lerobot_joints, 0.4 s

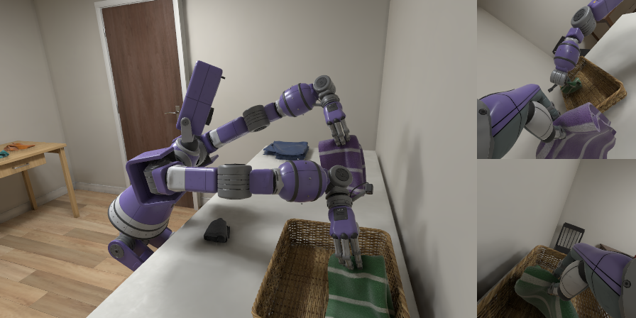R joints 136 28 -111 55 57 -101 126, 686 -379 920, 22 -26 -94, -18 -96 22, 6, tips 17 32 125, 22 53 126, 2 53 127, -12 46 120. L joints 150 -4 -73 5 115 -88 -79, 679 1 1132, 34 -9 -94, 3 100 -8, 8, tips 15 -28 126, 22 -51 126, 5 -51 127, -12 -49 120. Torso joints 289. Base. Camera 549 -1030 1393, -21 93 -30, 98 21 -5
{"right_j1.pos": 136.1, "right_j2.pos": 28.3, "right_j3.pos": -110.6, "right_j4.pos": 54.8, "right_j5.pos": 57.5, "right_j6.pos": -100.5, "right_j7.pos": 126.3, "right_grip.pos": 6, "right_thumb_x.pos": 16.5, "right_thumb_y.pos": 31.9, "right_thumb_z.pos": 125.2, "right_index_x.pos": 22.5, "right_index_y.pos": 52.7, "right_index_z.pos": 126.4, "right_middle_x.pos": 1.8, "right_middle_y.pos": 53.2, "right_middle_z.pos": 126.9, "right_ring_x.pos": -12.2, "right_ring_y.pos": 46.2, "right_ring_z.pos": 119.7, "left_j1.pos": 149.6, "left_j2.pos": -4.5, "left_j3.pos": -72.5, "left_j4.pos": 4.8, "left_j5.pos": 114.7, "left_j6.pos": -88.3, "left_j7.pos": -79.2, "left_grip.pos": 9, "left_thumb_x.pos": 14.8, "left_thumb_y.pos": -27.7, "left_thumb_z.pos": 125.9, "left_index_x.pos": 21.5, "left_index_y.pos": -51.4, "left_index_z.pos": 126.0, "left_middle_x.pos": 5.0, "left_middle_y.pos": -50.9, "left_middle_z.pos": 127.1, "left_ring_x.pos": -11.8, "left_ring_y.pos": -48.9, "left_ring_z.pos": 120.0, "t1.pos": 288.9, "forward.pos": 0.0, "left.pos": 0.0, "turn_left.pos": 0.0}

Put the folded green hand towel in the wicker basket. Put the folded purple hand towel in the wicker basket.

{"right_j1.pos": 129.7, "right_j2.pos": 20.8, "right_j3.pos": -110.3, "right_j4.pos": 48.6, "right_j5.pos": 55.7, "right_j6.pos": -100.8, "right_j7.pos": 130.5, "right_grip.pos": 1, "right_thumb_x.pos": 20.6, "right_thumb_y.pos": 77.9, "right_thumb_z.pos": 102.2, "right_index_x.pos": 18.2, "right_index_y.pos": 24.3, "right_index_z.pos": 111.8, "right_middle_x.pos": 5.4, "right_middle_y.pos": 37.4, "right_middle_z.pos": 118.7, "right_ring_x.pos": -11.7, "right_ring_y.pos": 44.2, "right_ring_z.pos": 118.6, "left_j1.pos": 149.7, "left_j2.pos": -4.6, "left_j3.pos": -72.6, "left_j4.pos": 4.6, "left_j5.pos": 114.6, "left_j6.pos": -88.3, "left_j7.pos": -79.2, "left_grip.pos": 0, "left_thumb_x.pos": 20.5, "left_thumb_y.pos": -77.3, "left_thumb_z.pos": 101.7, "left_index_x.pos": 18.1, "left_index_y.pos": -24.8, "left_index_z.pos": 112.1, "left_middle_x.pos": 5.1, "left_middle_y.pos": -34.9, "left_middle_z.pos": 118.2, "left_ring_x.pos": -11.3, "left_ring_y.pos": -45.9, "left_ring_z.pos": 118.8, "t1.pos": 288.9, "forward.pos": 0.0, "left.pos": -0.1, "turn_left.pos": 0.0}
